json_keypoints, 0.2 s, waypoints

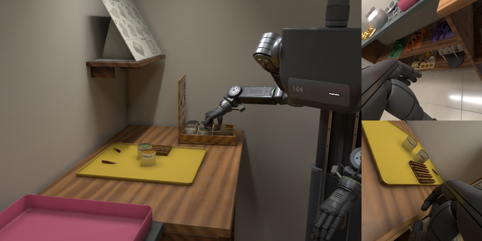R -35 -585 65, 15 -12 -98, 94 -29 18, 10, tips 14 24 90, 14 56 92, 5 37 62, -8 35 54, -18 32 48. L 266 150 4, 0 0 -100, -98 18 0, 81, tips 13 10 103, 18 -89 104, 3 -90 105, -11 -90 102, -24 -88 86. Base. Camera 1141 582 521, -63 -74 -24, -76 65 0
{"right": {"points": [-53.7, -570.2, 182.2, -49.1, -580.8, 61.8, -21.3, -589.4, 67.3], "thumb": [14.5, 23.9, 90.2], "index": [14.3, 55.5, 92.0], "middle": [5.3, 36.7, 61.7], "ring": [-8.1, 34.8, 53.6], "little": [-17.7, 32.3, 48.5]}, "left": {"points": [265.8, 149.3, 123.8, 216.8, 158.6, 3.6, 315.8, 141.0, 4.0], "thumb": [12.6, 10.3, 103.3], "index": [17.7, -89.0, 104.3], "middle": [3.3, -89.5, 105.3], "ring": [-10.6, -90.1, 102.1], "little": [-23.7, -87.9, 85.7]}, "base": [0.0, 0.0, 0.000]}

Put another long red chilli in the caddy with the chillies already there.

{"right": {"points": [69.6, -593.7, 187.9, 61.7, -616.3, 69.3, 90.3, -625.1, 72.9], "index": [14.1, 55.4, 91.9], "middle": [5.3, 36.8, 61.7], "ring": [-8.0, 33.8, 55.4], "little": [-17.4, 32.3, 49.0]}, "left": {"points": [266.3, 149.0, 123.7, 217.0, 158.3, 3.6, 316.0, 140.6, 3.7]}, "base": [0.0, 0.1, 0.000]}
